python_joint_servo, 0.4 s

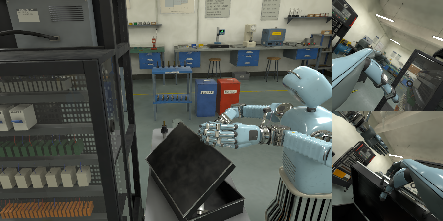R joints 55 62 -46 124 -138 7 -144, 495 60 289, 32 63 -71, 30 64 71, 59, tips 16 51 128, 25 126 128, 7 128 128, -11 128 123, -28 131 107. L joints -67 115 89 144 12 -79 171, 507 247 460, 84 -53 -16, -55 -78 -31, 108, tips 16 -23 126, 25 -155 127, 7 -155 127, -11 -156 122, -28 -156 103. Torso joints 353. Camera 593 987 817, 10 -93 -37, -100 -10 -2
right.servo_j([0.967, 1.082, -0.807, 2.168, -2.408, 0.127, -2.514])
right.gripper.move(0.059)
right.move_thumb(0.016, 0.051, 0.128)
right.move_index(0.025, 0.126, 0.128)
right.move_middle(0.007, 0.128, 0.128)
right.move_ring(-0.011, 0.128, 0.123)
right.move_little(-0.028, 0.131, 0.107)
left.servo_j([-1.171, 2.014, 1.549, 2.511, 0.207, -1.383, 2.986])
left.gripper.move(0.108)
left.move_thumb(0.016, -0.023, 0.126)
left.move_index(0.025, -0.155, 0.127)
left.move_middle(0.007, -0.155, 0.127)
left.move_ring(-0.011, -0.156, 0.122)
left.move_little(-0.028, -0.156, 0.103)
torso.move(0.353)

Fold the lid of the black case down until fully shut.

right.servo_j([0.495, 0.980, -0.654, 2.256, -2.639, -0.020, -2.681])
right.move_index(0.025, 0.127, 0.128)
right.move_middle(0.007, 0.127, 0.127)
left.servo_j([-1.170, 2.016, 1.549, 2.511, 0.208, -1.387, 2.987])
